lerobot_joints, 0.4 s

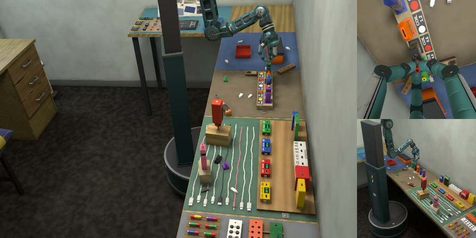R joints 17 0 120 -29 -91 -139, 375 -145 170, 0 -1 -100, -41 91 0, 5, tips 0 -10 152, 11 6 152, -9 5 152. Torso joints 811. Base. Camera -112 -1834 1148, -1 79 -61, 99 -7 -10
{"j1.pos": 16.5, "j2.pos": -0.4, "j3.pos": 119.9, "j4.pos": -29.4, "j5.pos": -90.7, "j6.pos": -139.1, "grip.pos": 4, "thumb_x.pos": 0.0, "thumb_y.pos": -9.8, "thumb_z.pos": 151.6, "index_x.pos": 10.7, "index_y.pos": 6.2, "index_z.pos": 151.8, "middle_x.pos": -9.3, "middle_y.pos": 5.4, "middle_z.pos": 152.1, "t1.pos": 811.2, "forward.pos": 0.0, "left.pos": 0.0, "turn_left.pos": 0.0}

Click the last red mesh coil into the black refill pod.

{"j1.pos": 16.1, "j2.pos": -0.2, "j3.pos": 118.5, "j4.pos": -28.8, "j5.pos": -89.4, "j6.pos": -138.2, "grip.pos": 0, "thumb_x.pos": 0.0, "thumb_y.pos": -0.8, "thumb_z.pos": 146.6, "index_x.pos": -2.3, "index_y.pos": -0.8, "index_z.pos": 143.8, "middle_x.pos": 4.7, "middle_y.pos": -2.6, "middle_z.pos": 143.1, "t1.pos": 811.2, "forward.pos": 0.0, "left.pos": 0.0, "turn_left.pos": 0.0}
